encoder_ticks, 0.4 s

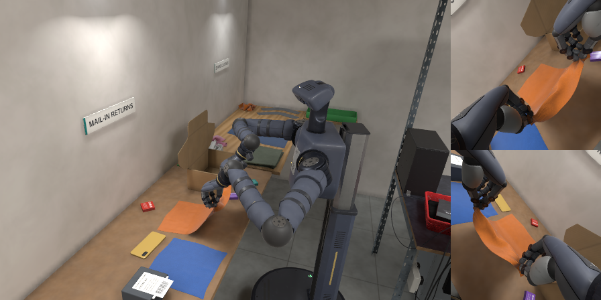R joints 85 19 -83 126 54 -101 93, 412 15 984, -3 -1 -100, 99 15 -3, 0, tips 16 43 122, 22 56 125, 4 55 124, -12 51 122, -27 53 110. L joints 65 65 -59 130 67 -73 35, 454 199 982, -3 1 -100, -88 47 3, 0, tips 15 -41 124, 22 -49 125, 5 -48 126, -13 -47 121, -28 -49 110. Torso joints 671. Base. Camera 293 1336 1742, 10 -91 -41, -99 -12 3
3011,2263,1103,3484,2658,898,3102,0,16,43,122,22,56,125,4,55,124,-12,51,122,-27,53,110,2783,2789,1375,3530,2811,1220,2445,0,15,-41,124,22,-49,125,5,-48,126,-13,-47,121,-28,-49,110,671,0,0,2048

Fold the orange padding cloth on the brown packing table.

3092,2249,1088,3492,2755,912,3159,0,19,66,111,20,40,118,4,48,121,-12,51,122,-27,53,110,2833,2807,1380,3548,2879,1179,2447,0,19,-71,109,19,-31,116,5,-38,121,-13,-47,122,-28,-49,110,675,0,0,2048
